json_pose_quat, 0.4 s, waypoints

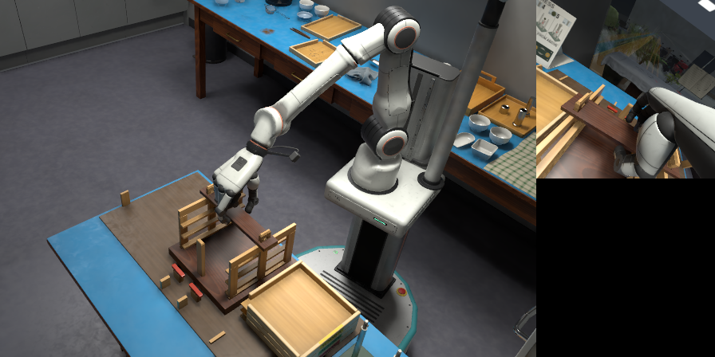R 529 -196 203, 8 8 -99, 98 -17 7, 37, tips 21 26 166, 22 107 167, 9 62 105, -14 58 93, -30 55 85. Base. Camera 1356 468 1255, -63 -43 -65, -62 78 7
{"arm": {"position": [0.529, -0.196, 0.203], "rotation": [0.004, -0.763, -0.644, -0.056], "gripper": 0.037, "thumb": [0.021, 0.026, 0.166], "index": [0.022, 0.107, 0.167], "middle": [0.009, 0.062, 0.105], "ring": [-0.014, 0.058, 0.093], "little": [-0.030, 0.055, 0.085]}, "base": [0.000, 0.000, 0.000]}

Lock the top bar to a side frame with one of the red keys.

{"arm": {"position": [0.546, -0.212, 0.244], "rotation": [0.005, -0.764, -0.644, -0.044], "gripper": 0.015, "thumb": [0.024, 0.041, 0.155], "index": [0.024, 0.090, 0.157], "ring": [-0.014, 0.057, 0.093], "little": [-0.030, 0.055, 0.084]}}
